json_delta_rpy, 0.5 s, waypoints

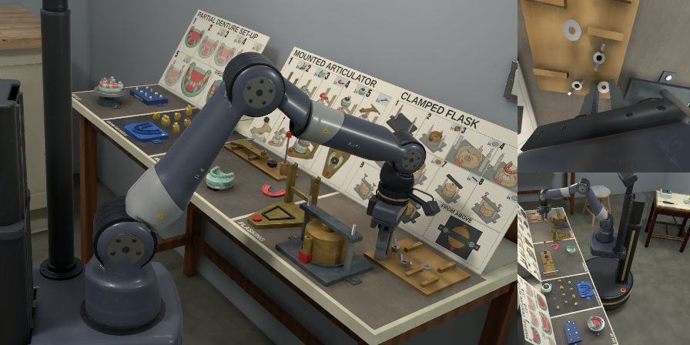R 588 -11 21, -1 0 -100, -65 -76 0, 21. Base. Camera -8 -1063 690, 26 88 -41, 97 -24 10

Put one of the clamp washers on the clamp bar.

{"arm": {"position": {"x": 0.4, "y": 0.0, "z": 17.7}, "grip": 0.00}, "base": {"forward": 0.1, "left": -0.1, "turn_left": 0.0}}
